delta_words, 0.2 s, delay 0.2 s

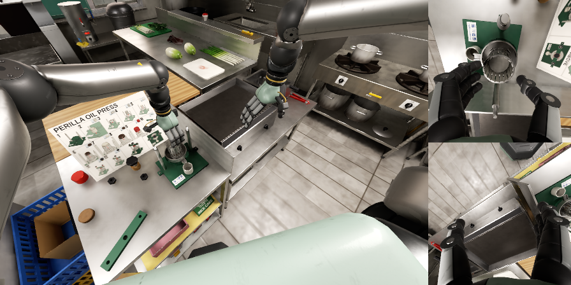R 184 394 439, 0 100 0, -97 0 -24, 126, tips 0 -75 145, 23 74 147, 0 74 147, -23 74 147. L -193 533 462, 0 100 -1, -68 0 73, 66, tips 0 41 145, 23 -40 147, 0 -43 147, -23 -40 146. Base. Camera 726, 0 78 63, 100 0 0

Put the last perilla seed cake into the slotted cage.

R right 0 tipaway 0 L up 2 tipaway 0 close 3t500500500i500501500m500503500r500500500 B500500500
